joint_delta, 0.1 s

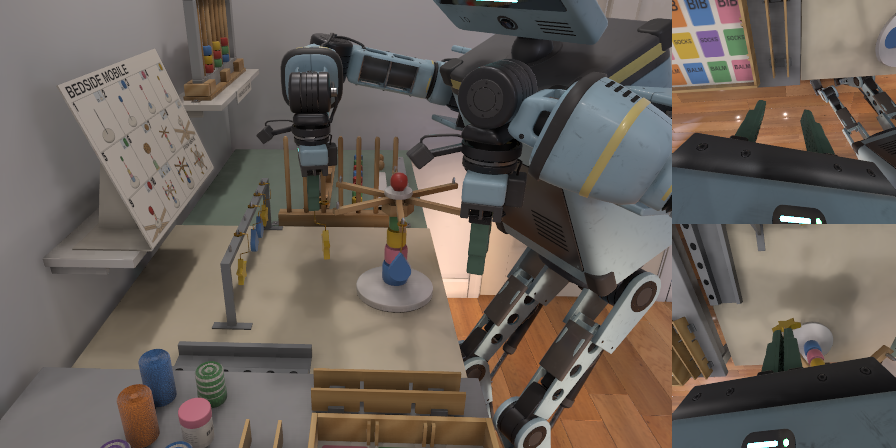R joints 131 24 -98 94 -77 86 -97, 510 -81 252, 0 1 -100, -25 -97 -1, 3. L joints 123 63 -74 119 -76 107 -162, 413 301 316, 0 0 -100, -65 -76 1, 50. Torso joints 405. Base. Camera 806 801 653, -33 -84 -43, -93 36 -1

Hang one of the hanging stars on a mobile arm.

R495503511517493508405497 B500500500
